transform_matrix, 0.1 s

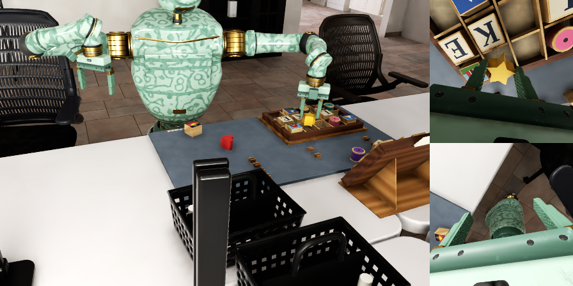R 397 -303 195, 1 -1 -100, -51 -86 0, 110. L 477 472 94, 0 0 -100, 40 92 0, 48. Base. Camera 1687 -102 681, -86 15 -49, 16 99 3
right matrix: 0.859 -0.513 0.008 0.397 -0.513 -0.859 -0.006 -0.303 0.010 0.001 -1.000 0.195; gripper: 0.110
left matrix: -0.915 0.402 0.000 0.477 0.402 0.915 -0.002 0.472 0.000 -0.002 -1.000 0.094; gripper: 0.048
base: 0.000 0.000 0.000

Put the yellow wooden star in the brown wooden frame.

left matrix: -0.915 0.403 0.001 0.477 0.403 0.915 -0.002 0.473 -0.002 -0.001 -1.000 0.072; gripper: 0.038
